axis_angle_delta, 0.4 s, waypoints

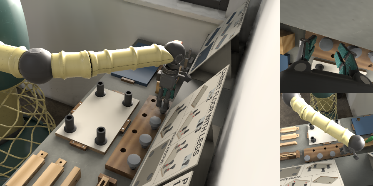R 840 292 102, 0 0 -100, 27 -96 0, 66. Camera 1275 -551 894, -43 64 -63, 79 61 9

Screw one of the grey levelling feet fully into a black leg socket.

position: 0.0 -0.1 -2.9; rotation: 0.01 -1.00 -0.02 0.3
